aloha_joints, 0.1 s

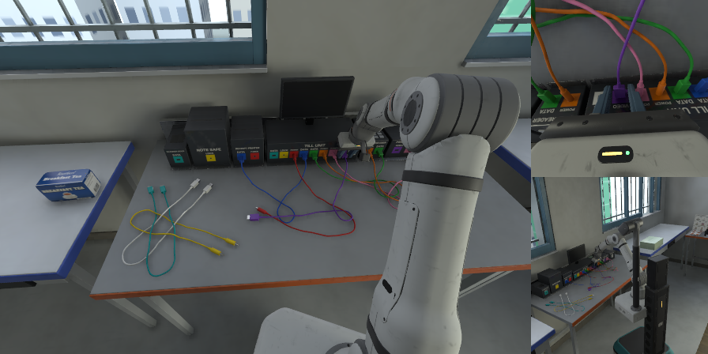R joints -5 35 92 11 33 -24, 715 85 52, 35 13 -93, -36 93 0, 30. Torso joints 391. Base. Head 17 46. Camera 1 174 603, 66 21 -72, 30 -95 0
[-0.094, 0.606, 1.601, 0.188, 0.572, -0.417, 0.27, 0.391, 0.000, 0.000, 0.000, 0.304, 0.800]

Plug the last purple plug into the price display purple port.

[-0.094, 0.585, 1.601, 0.177, 0.601, -0.405, 0.27, 0.391, 0.000, 0.000, 0.000, 0.304, 0.800]
